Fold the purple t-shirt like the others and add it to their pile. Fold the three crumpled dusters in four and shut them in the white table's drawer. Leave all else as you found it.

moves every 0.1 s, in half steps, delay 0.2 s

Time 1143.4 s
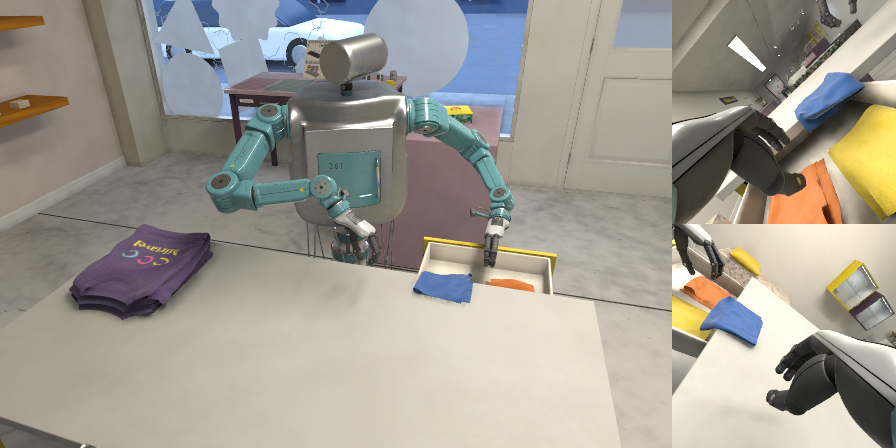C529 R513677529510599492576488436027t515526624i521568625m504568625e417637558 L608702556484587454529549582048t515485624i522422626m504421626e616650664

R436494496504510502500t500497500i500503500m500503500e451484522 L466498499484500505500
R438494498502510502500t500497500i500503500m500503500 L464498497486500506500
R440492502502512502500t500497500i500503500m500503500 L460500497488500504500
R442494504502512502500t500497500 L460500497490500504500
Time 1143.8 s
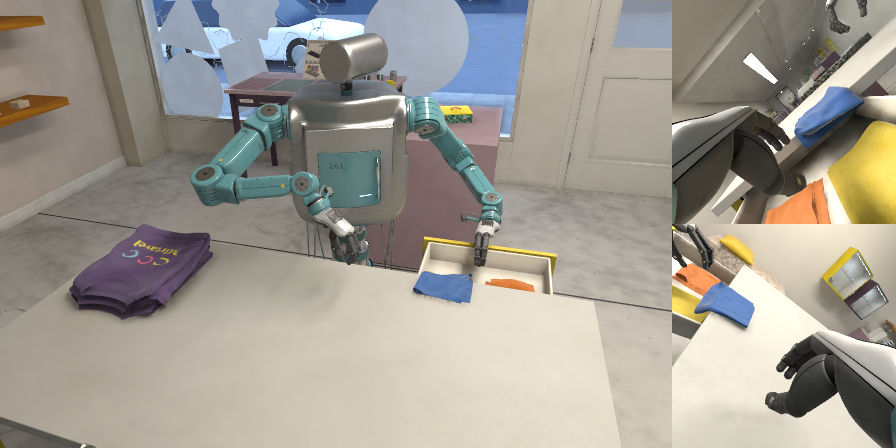C529 R497675528507600494571491430035t515522624i521572625m504572625e403633564 L599701555480579442526562574049t515485624i522421625m504421626e602661667

R442496504502512502500t501497500i500503500m500503500 L460502499490500504500
R444496504502512502500t501497500 L460502497490500504500
R444496504502512502500t500497500i500503500m500503500 L460502497490500504500
R444496504502512502500 L460502497490500504500e462516499
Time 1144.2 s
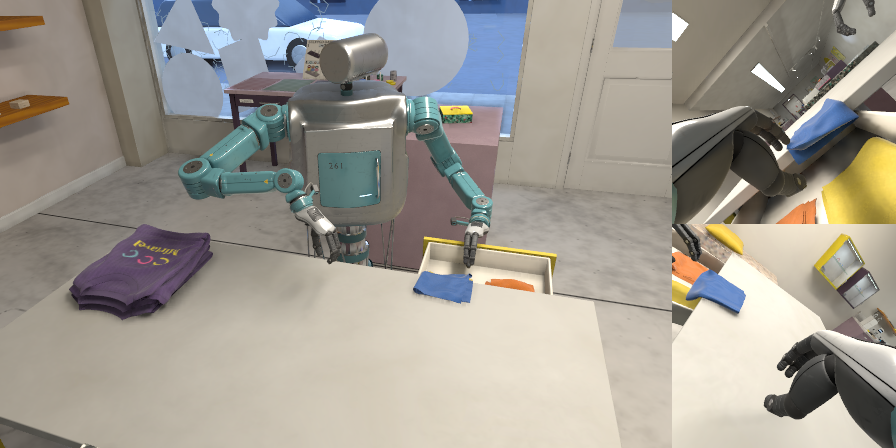C529 R486673529505600494566492425040t515519624i521575625m504575625e396631569 L592701554478574436524567570049t515485624i522421625m504421626e595665668

R444496504502512502500t500497500i500503500m501503500 L460502497490502504500
R444496504502512502500 L460500497490500504500
R448496504502512502500 L462500497490500504500e464512499
R466498503 L476500499e482506499
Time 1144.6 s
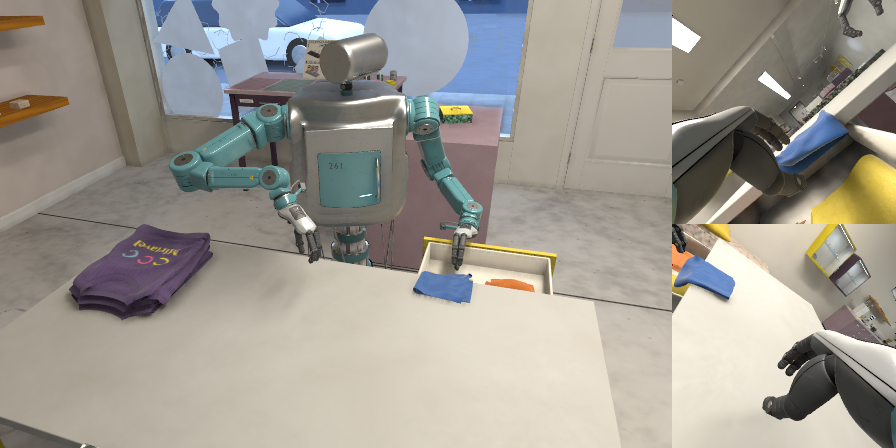C529 R472672530504600495558494419047t515516624i522578625m504578625e387627579 L582701553476567430523574564049t515485624i522421625m504421626e583670667

L492502500498500502500e496500500
R500500500
hold
Lt500502500i500497500m500498500
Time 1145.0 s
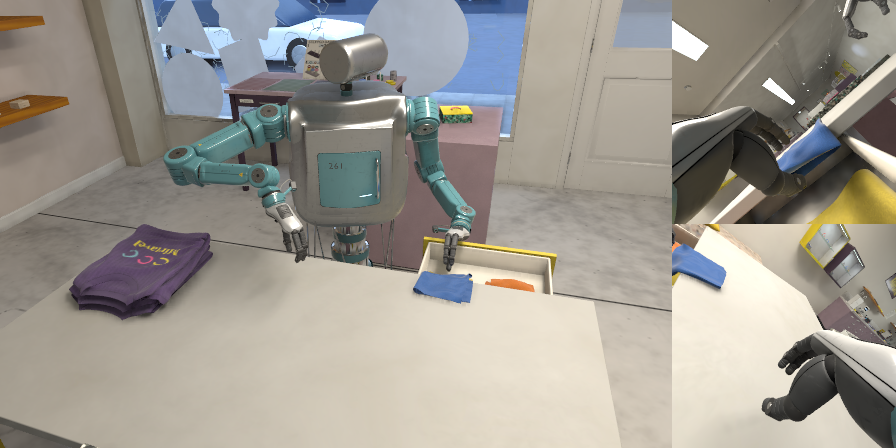C529 R466672530503600495554495416049t515515624i522579625m505579625e384626582 L578701553475564428521577561049t515485624i522421625m504421626e581670667

L500502498t500503500m500497500
L498504496t500502500m500498500e510500498
L498504496t500504500i500496500m500496500
L498504496t500502500i500498500m500498500
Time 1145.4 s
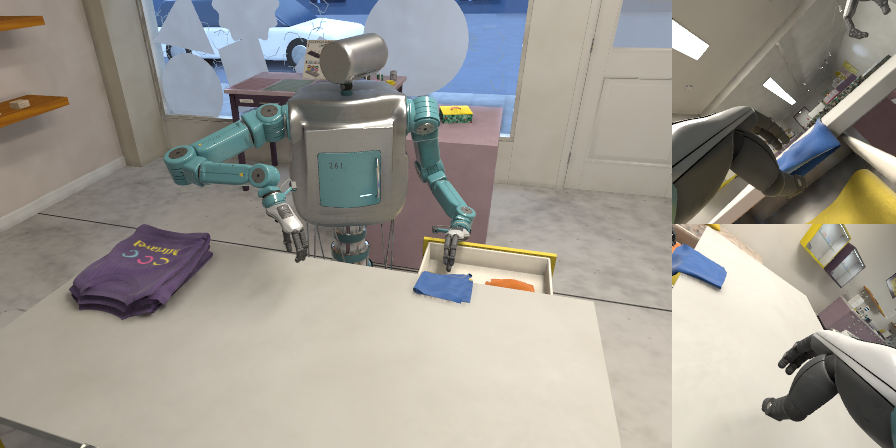C529 R466672530503600496554495416049t515515624i522579625m505579625e384626582 L577701552475564428521577561054t515487624i522419625m504418626e582670667

L498504496t500506500i500495500m500495500
L496504494t500502500i500498500m500498500
L496504494t500506500i499494500m500494500
L498504494t500502500i499498500m500498500
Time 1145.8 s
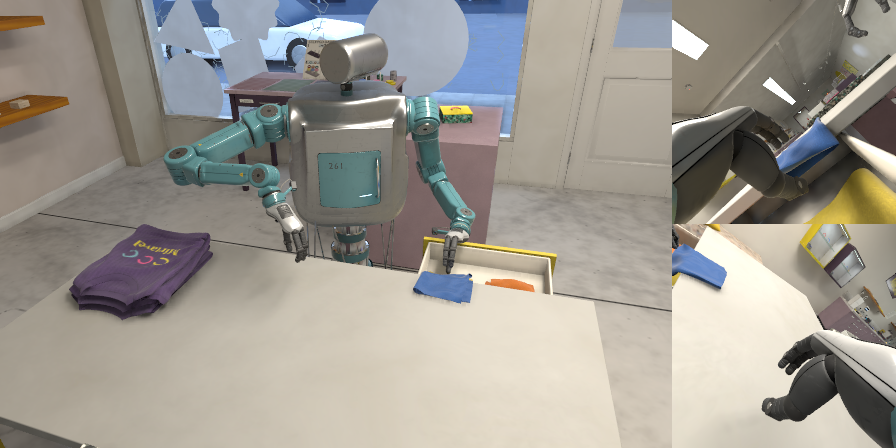C529 R466672530503600495554495416049t515515624i522579625m505579625e384626582 L577702551475564428521577561062t515492624i522415626m504414626e582671666

L498504494t500507500i500494500m500494500
L496504494t500503500i500498500m500498500
L494506490t500506500i500494500m500494500
L494508486t500503500i500497500m500497500
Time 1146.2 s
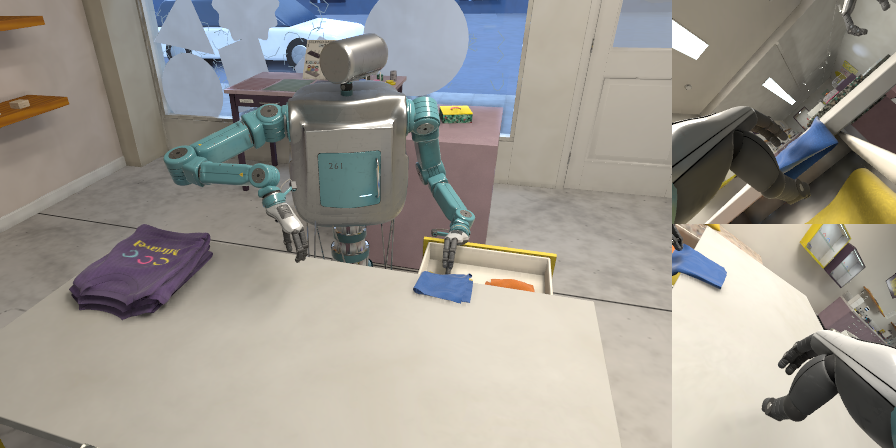C529 R466672530503600496554495416049t515515624i522579625m505579625e384626582 L576703550475564428521577561073t515497625i521409626m504409626e582672665

L495508482t500506500i500494500m500494500
L495506480t500503500i500497500m500497500
L493506480t500505500i500495500m500495500
L493506480
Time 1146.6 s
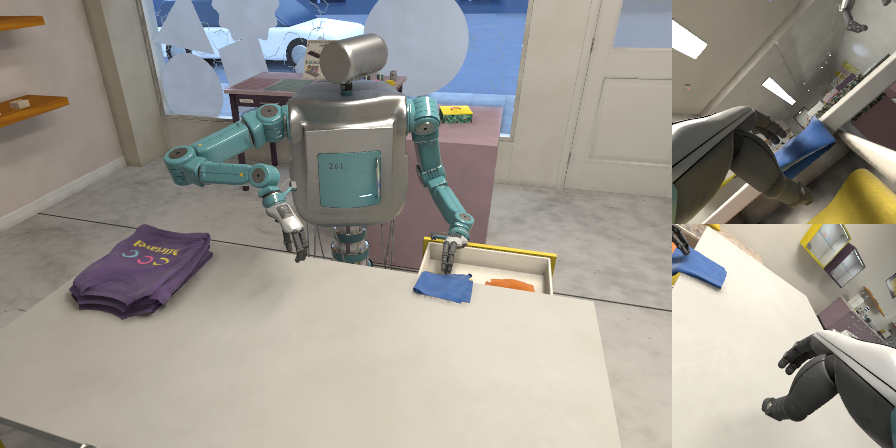C529 R466672530503600496554495416049t515515624i522579625m505579625e384626582 L575704546475564428521577561084t515502625i521404626m504404626e582674662

L493504478
L491502474
L491502472
L491502472
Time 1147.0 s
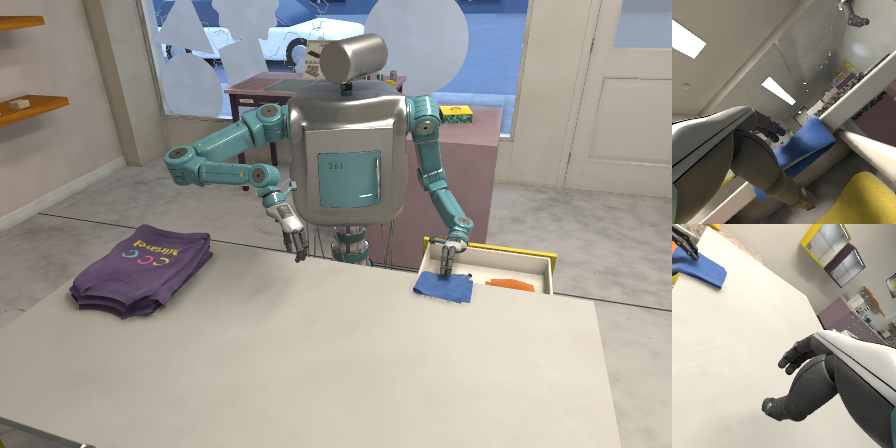C529 R466672530503600495554495416049t515515624i522579625m505579625e384626582 L573705541475564428521577561090t515506624i521401626m504401626e582676658

L491502472
L489502472
L491500472e513506476
L491500476
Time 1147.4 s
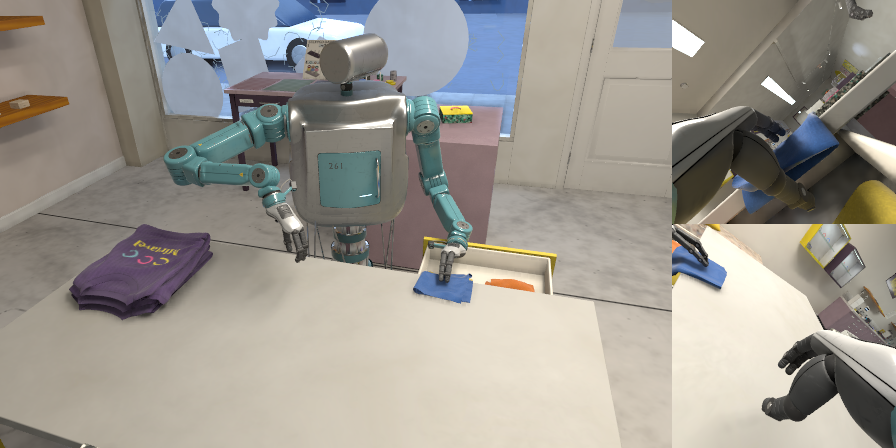C529 R466672530503600495554495416049t515515624i522579625m505579625e384626582 L571706536475564428521577561090t515506625i521401626m504401626e583677654

L495500484
hold
hold
hold
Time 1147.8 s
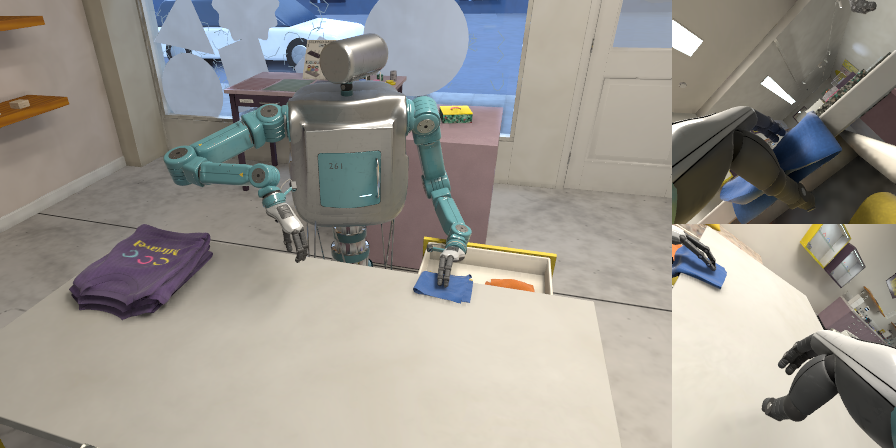C529 R466672530503600496554495416049t515515624i522579625m505579625e384626582 L570706532475564428521577561090t515506625i521401626m504401626e584679649

hold
L502498502t501499500
L502496506t501492502i500505501m500502500
L502496508t500498500i500501500m500501500
L504496508t500497500i500503500m500504500
L504496506t500500499i500502499m500504500
L502496506t500498499
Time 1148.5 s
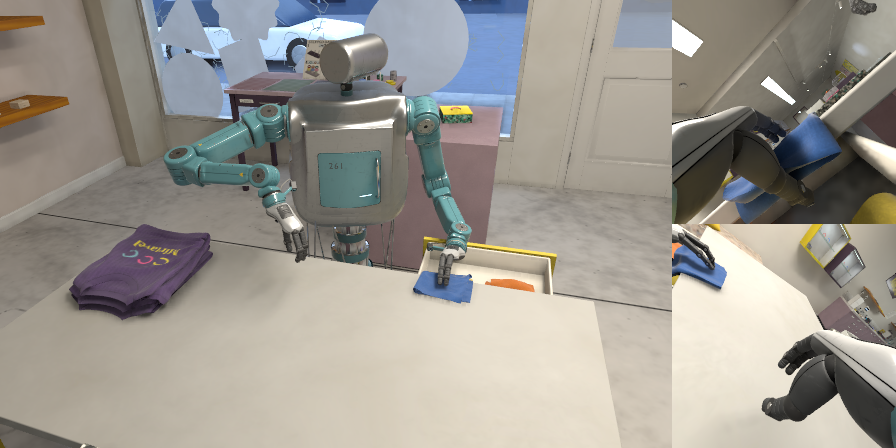C529 R466672530503600496554495416049t515515624i522579625m505579625e384626582 L570705533475564428521577561084t515501625i521403626m504402626e585678651

L502494506t500498500i500503500m500504500
L502494508t500496500i500505500m500504500
L502496508t500496500m500504500
L502496508i500504500m500504500
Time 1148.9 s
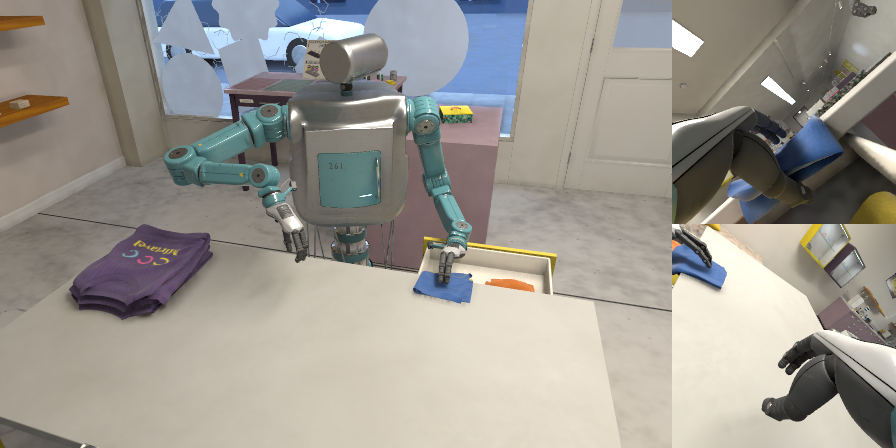C529 R466672530503600496554495416049t515515624i522579625m505579625e384626582 L571704534475564428521577561079t515500625i521406625m504406626e585678652

L502494506t500497500i500504500m500505500
L504494506t500496500i500504500m500505500
L504494506i500504500m500505500
L502496506t500496500i500504500m500505500
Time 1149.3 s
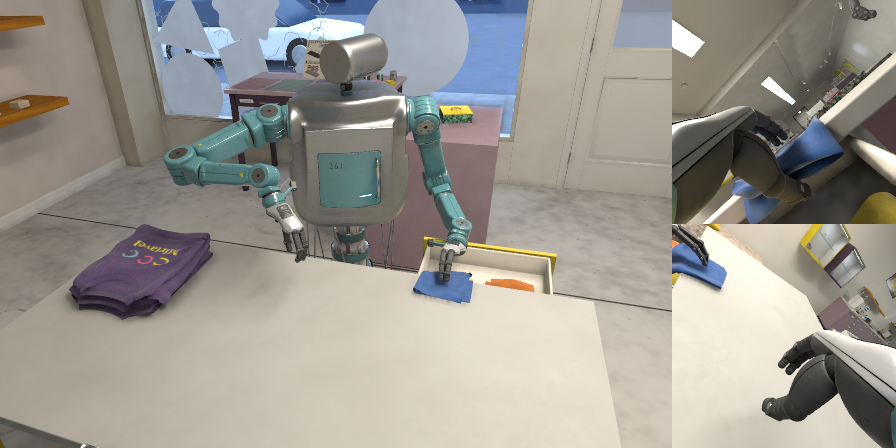C529 R466672530503600496554495416049t515515624i522579625m505579625e384626582 L571703536475564428521577561068t515495625i521412626m504412626e586677654

L502496506t500496500i500504500
L502496506t500496500i500505500m500505500
L502496504t500496500i500505500
L502496504t500496500i500505500m500505500
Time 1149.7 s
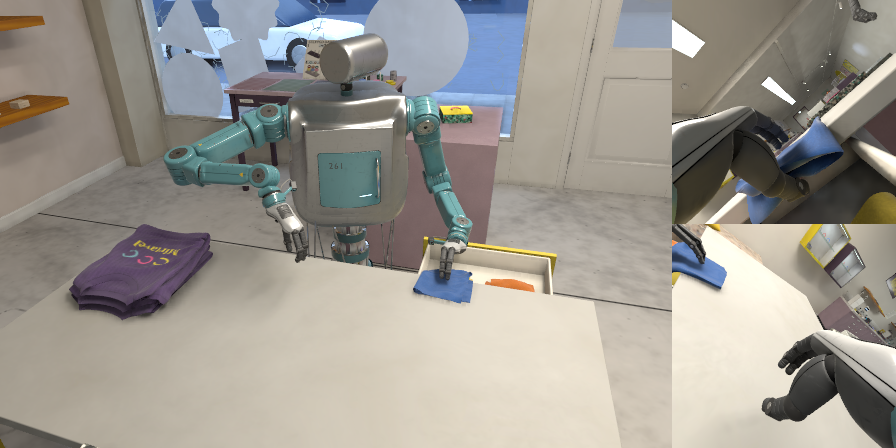C529 R466672530503600496554495416049t515515624i522579625m505579625e384626582 L572702537475564428521577561060t515492625i521417626m504417626e586676655

L502496504t500496500i500504500
Lt500496500i500504500m500504500
L500498504t500496500i500503500
L500496504t500496500i500504500m500504500
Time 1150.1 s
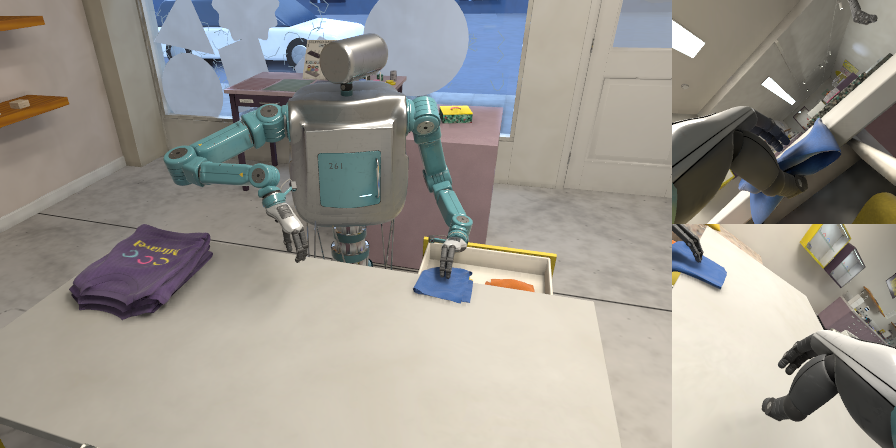C529 R466672530503600496554495416049t515515624i522579625m505579625e384626582 L572701538475564428521577561049t515486625i521423626m504423626e587675656

L502496504t500496500
L502496504t500495500
Lt500493499i500505499m500503499
Lt500498500i500501500m500500499
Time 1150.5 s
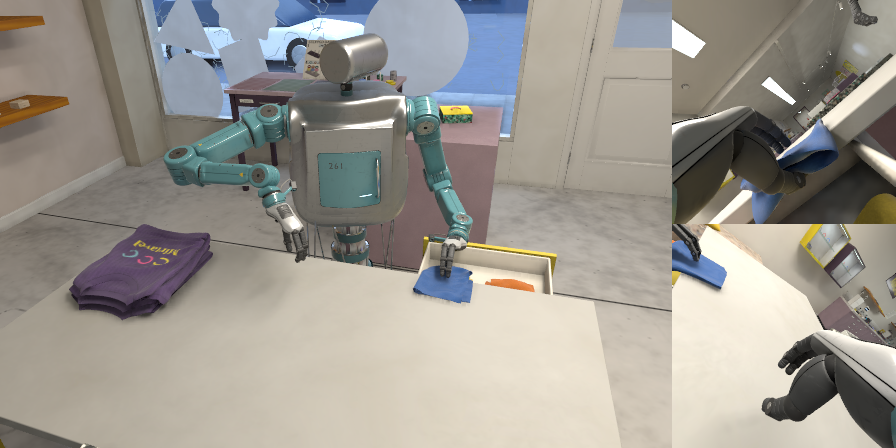C529 R466672530503600496554495416049t515515624i522579625m505579625e384626582 L572700539475564428521577561040t515482625i521427626m504427626e587675657

Lt500499500
Lm500499500
hold
Lt500498500i500502500m500502501
L500500502t500496499i500503499m500501500
Lt501489498i500507499m500503499
L502498502t500497500i500502500m500504500
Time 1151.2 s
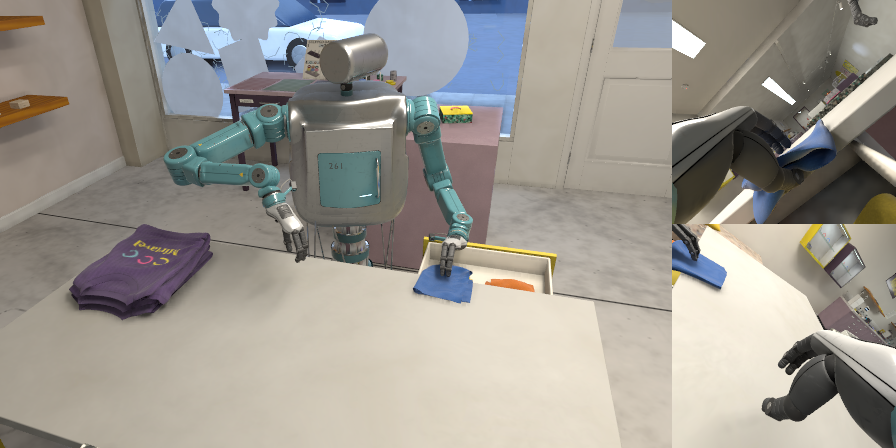C529 R466672530503600496554495416049t515515624i522579625m505579625e384626582 L572700539475564428521577561035t515478625i521429625m504428625e587675657

L502498502t500493499i500504500m500503500
L502498504t499503501i500500501m500501501
Lt499498500i500504500m500505500
L500500502t500496499i500503499m500503499
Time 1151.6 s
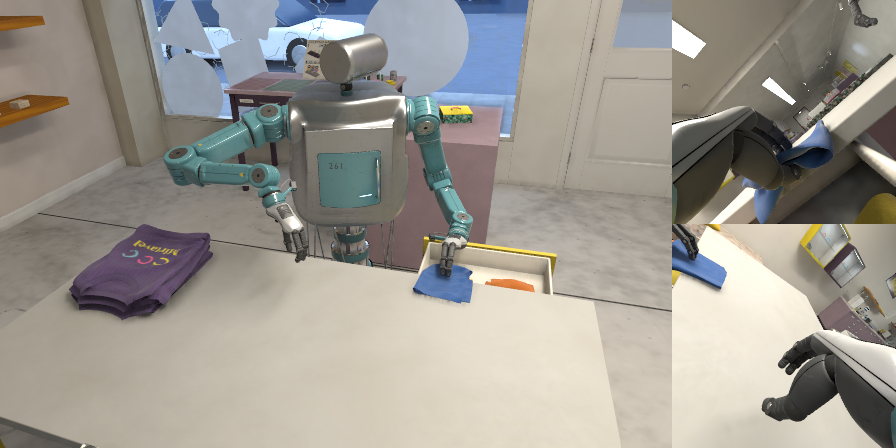C529 R466672530503600496554495416049t515515624i522579625m505579625e384626582 L572700539475564428521577561025t516472624i521433625m504432625e587675657

L500500502t501485496i500510497m500506498
L502500504t500498500i500503500m500504500
L502500506t500501502
L502502506t499504503i500500502m500503501
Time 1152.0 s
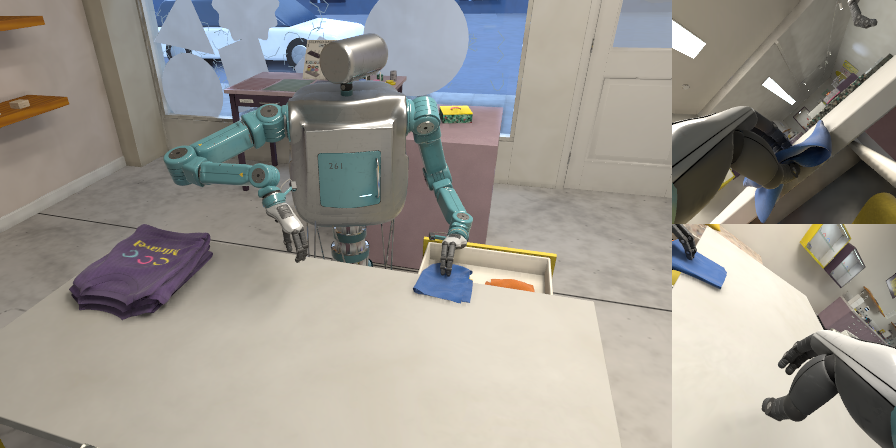C529 R466672530503600496554495416049t515515624i522579625m505579625e384626582 L573700540475564428521577561015t515467623i521438624m504436624e587674658

L502502504t500500501i500503500m500504500
L502502504t500496500i500504500m500505500
L502502504t501486495i500508497m500504498
L502502504t503474490i499515494m500507497
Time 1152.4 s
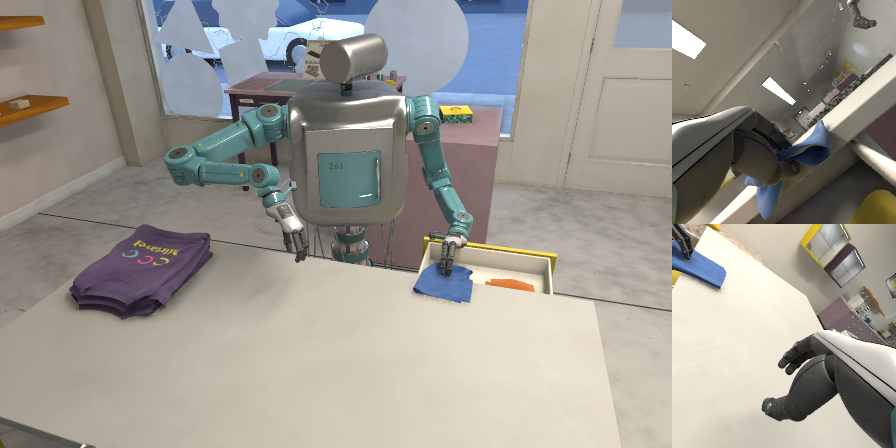C529 R466672530503600496554495416049t515515624i522579625m505579625e384626582 L573700541475564428521577561011t515467625i521441625m504441625e586674659

L502502504t504468484i499520490m500510495
Li499519491
hold
hold
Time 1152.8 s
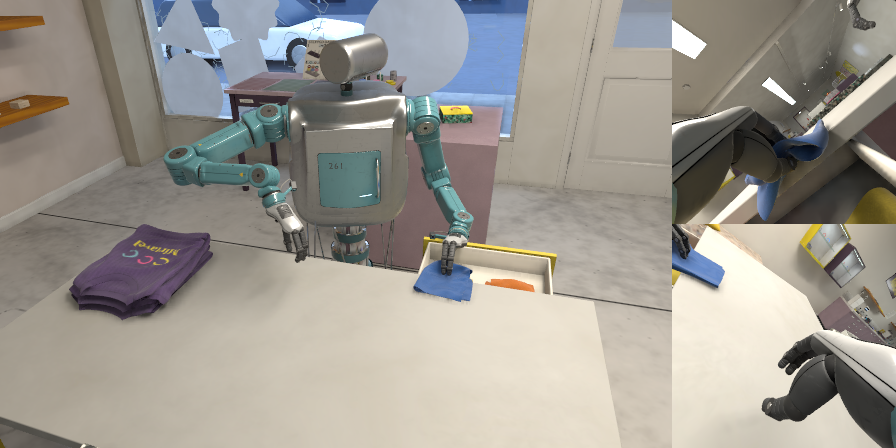C529 R466672530503600495554495416049t515515624i522579625m505579625e384626582 L573700542475564428521577561001t515460623i520444624m504444624e585674660

Li500520491
Lm501510496
L500504500
Lt505471485
Li501521490
hold
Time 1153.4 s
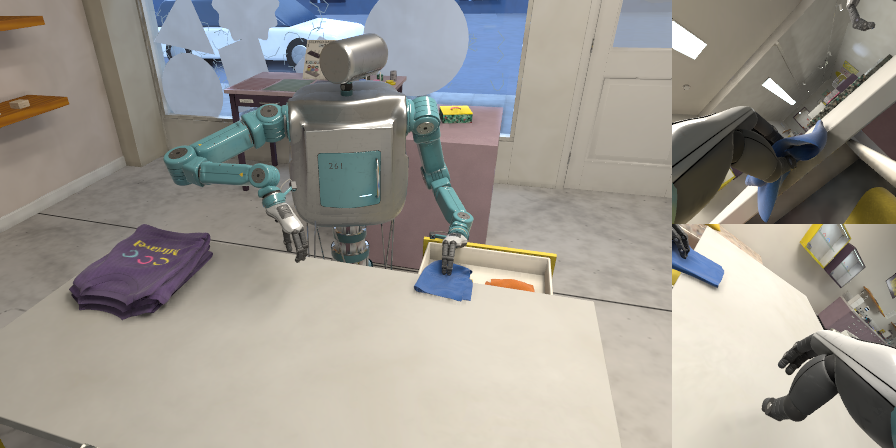C529 R466672530503600496554495416049t515515624i522579625m505579625e384626582 L573700542475564427521577560000t514460623i518444624m504444624e585674660

L502502500
L506504508506500498500t504470485
L507506516510500496500m500510495
L509506522512500496500
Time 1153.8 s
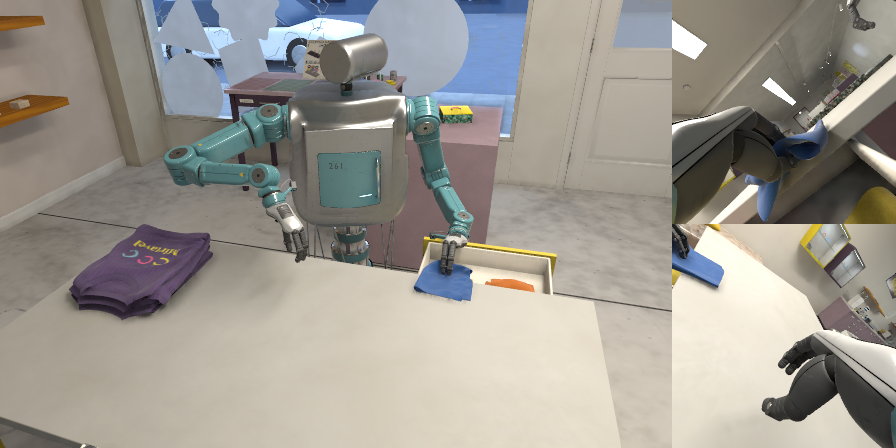C529 R466672530503600496554495416049t515515624i522579625m505579625e384626582 L574700542475564428521577561001t516460623i521444625m504444625e585674660

L509504522512500496500e547470516
L509504522512500494500m501510495
L511506520512500496500
L509510520514500496500
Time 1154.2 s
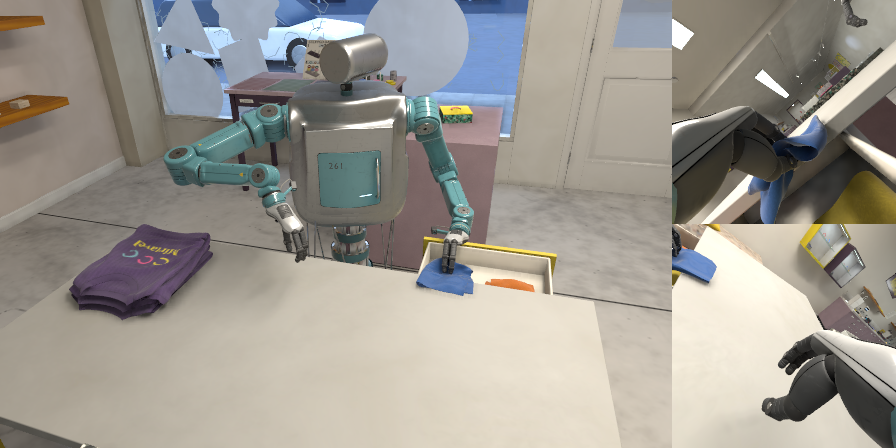C529 R466672530503600495554495416049t515515624i522579625m505579625e384626582 L576702548478572435524569568000t516459623i522444625m503445624e596667664

L511514522516500495500
L511514522516500493500
L511516520518500495500
L509516518518500495500
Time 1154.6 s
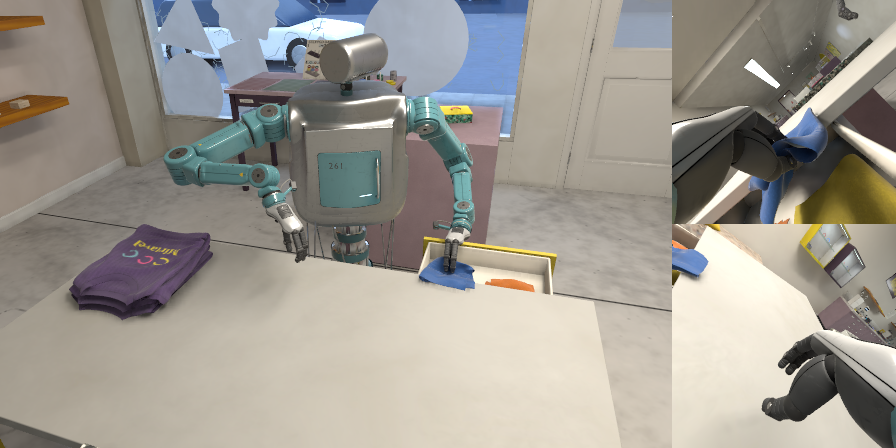C529 R466672530503600496554495416049t515515624i522579625m505579625e384626582 L578705553481580443526560575000t516460623i522444625m504445624e610658663

L511516520518500495500
L509516520516500495500
L507514518514502494500
L507514516514502494500
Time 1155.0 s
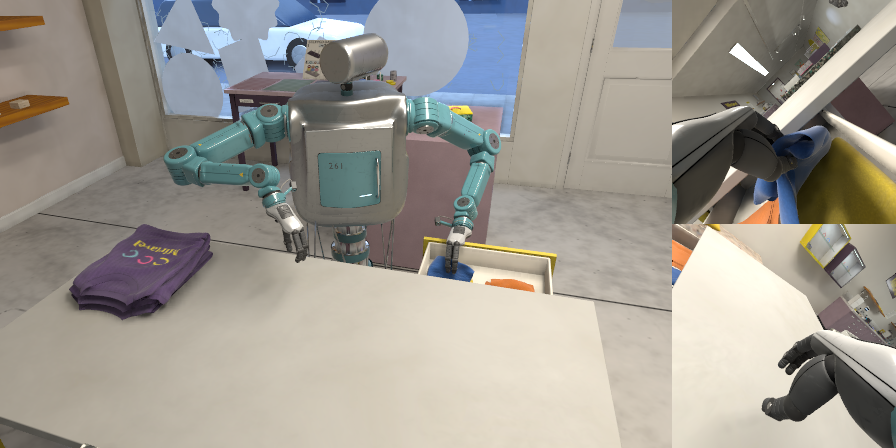C529 R466672530503600496554495416049t515515624i522579625m505579625e384626582 L581709557484587454528549583000t516460623i522444625m504445624e628643653

L507514516514500494500m501510495
L507512516512500494500
L507512516512500496500
L507512516514500496500
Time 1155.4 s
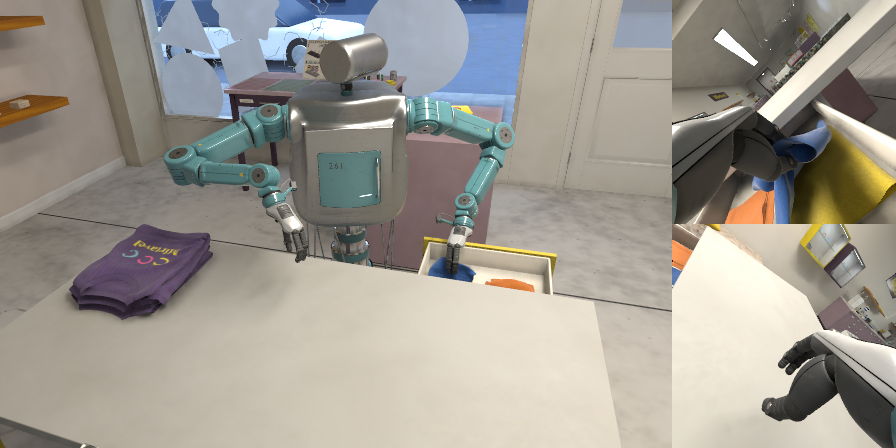C529 R466672530503600496554495416049t515515624i522579625m505579625e384626582 L582712561487592463530540587000t516460623i522445624m504445624e634636646

L507512516514500494500
L504508510
hold
hold
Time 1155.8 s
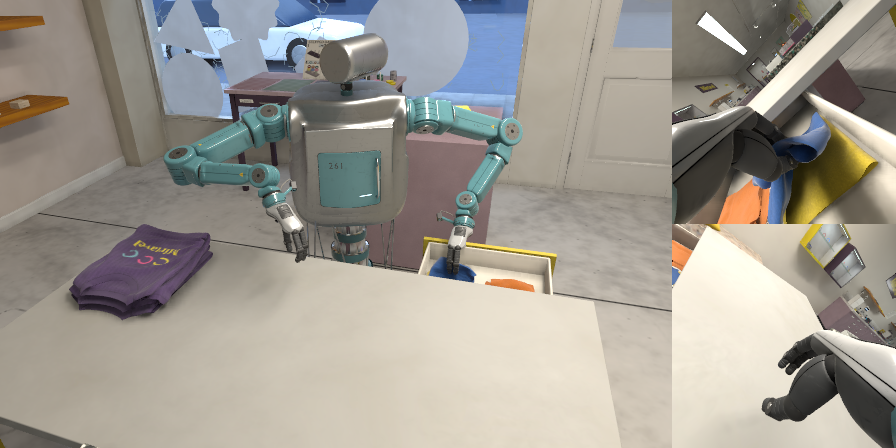C529 R466672530503600496554495416049t515515624i522579625m505579625e384626582 L584714564490595470531531590000t516460623i522445624m504445624e637631641

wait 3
L500504500502500500500
L500510500504500500500
L500512500504500498500
L500512500504500498500
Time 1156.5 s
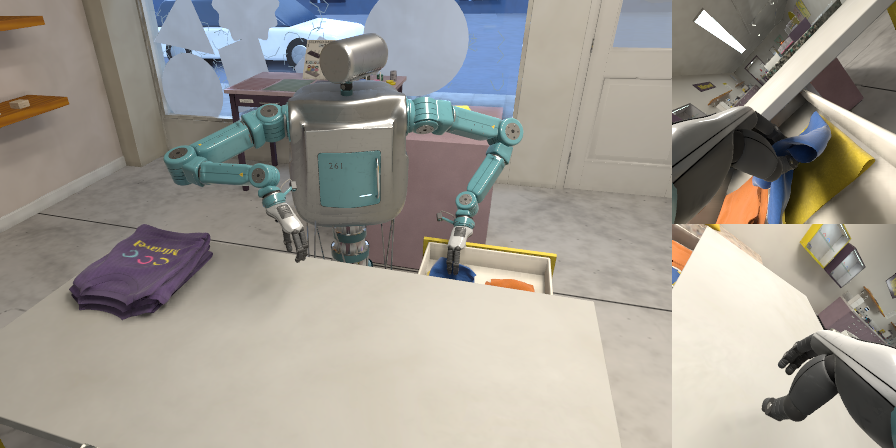C529 R466672530503600496554495416049t515515624i522579625m505579625e384626582 L584715565490595472531530590000t516460623i522445624m504445624e637631640

L500512500
L500512500504500498500
L500512500
L500512500504500500500
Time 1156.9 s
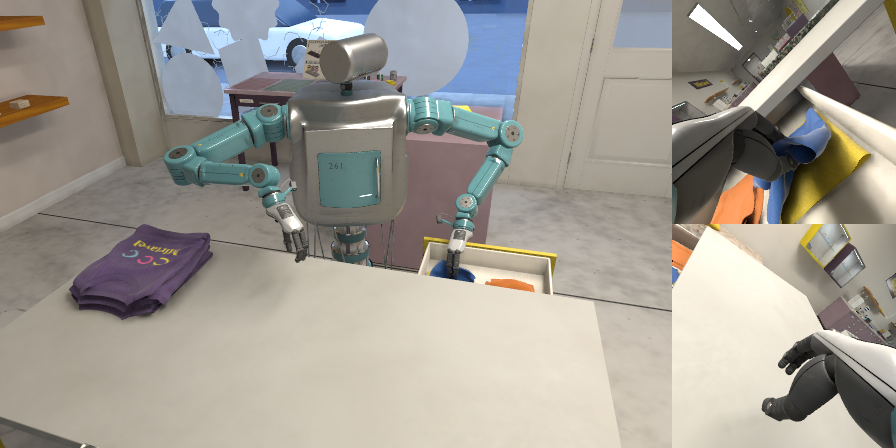C529 R466672530503600496554495416049t515515624i522579625m505579625e384626582 L584718565491596474532528591000t516460623i522445624m504445624e637633639

L500512500504500500500
L500510500504500498500
L500506500
hold
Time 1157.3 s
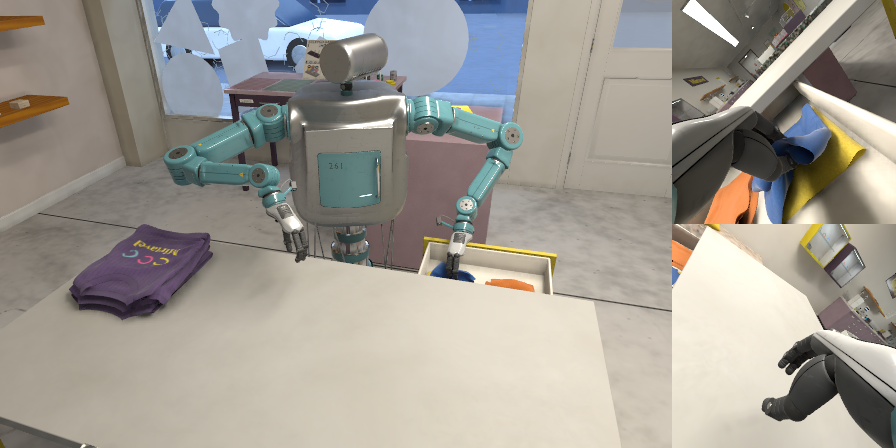C529 R466672530503600495554495416049t515515624i522579625m505579625e384626582 L584720565492597477532525591000t516460623i522445624m504445624e636634637

hold
L502500502502500500500
L502500502504500498500t502477490i498515494m501507497
L500500502504500498500t500493497i499505498m501501499
L500500502504500498500t499504501i500497501m500496501
